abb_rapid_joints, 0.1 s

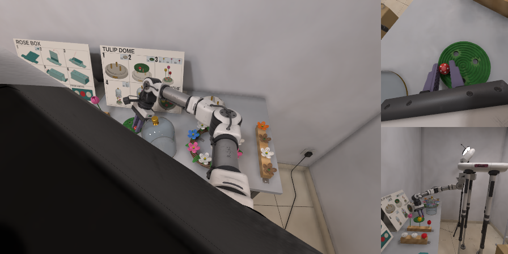R joints -17 75 -88 71 -70 79 -81, 481 528 25, -56 15 -81, 27 96 0, 21. Torso joints 651. Base. Head 34 52. Camera 232 43 636, 51 35 -78, 56 -83 0
MoveAbsJ [-17.1,74.6,-88.3,70.9,-69.7,79.4,-80.7], vmax, fine, tool0;
g_MoveTo 21.4;
Set_torso [650.7];
Set_base [0.0,0.0,0.0];
Set_head [34.3,51.6];

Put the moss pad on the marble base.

MoveAbsJ [-17.0,75.1,-88.0,71.3,-69.5,79.6,-80.3], vmax, fine, tool0;
g_MoveTo 20.8;
